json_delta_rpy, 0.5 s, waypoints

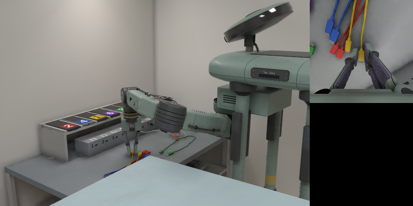R 581 211 22, 0 0 -100, 64 77 0, 15. Base. Camera -461 1153 570, 67 -70 -23, -73 -69 -2

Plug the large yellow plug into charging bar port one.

{"arm": {"position": {"x": 13.8, "y": 27.3, "z": 52.1}, "rotation": {"roll": -0.1, "pitch": -0.4, "yaw": 14.6}, "grip": 0.00}}
